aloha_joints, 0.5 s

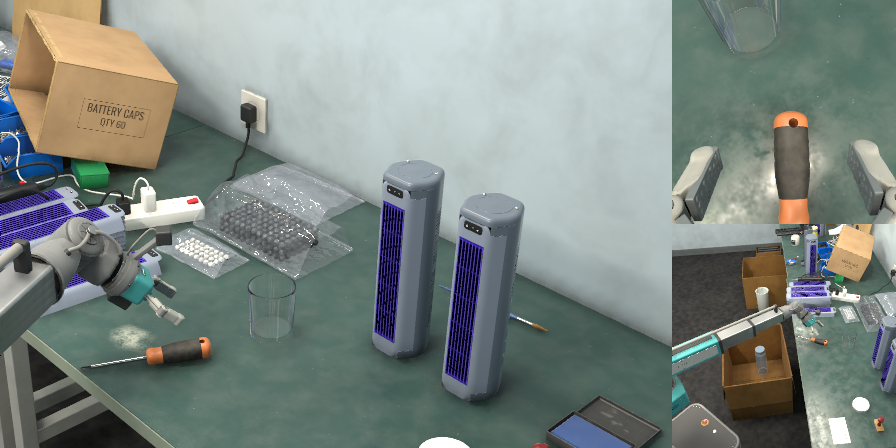R joints 16 168 158 -45 -66 -113, 865 -371 96, 21 -73 -65, -96 -28 0, 70. Torso joints 472. Camera -524 -591 990, 88 -1 -47, 1 -100 4
[0.287, 0.168, 0.158, -0.780, -1.148, -1.968, 1.00, 0.472]

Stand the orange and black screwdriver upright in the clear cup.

[0.285, 0.168, 0.158, -0.798, -1.143, -1.960, 1.00, 0.421]
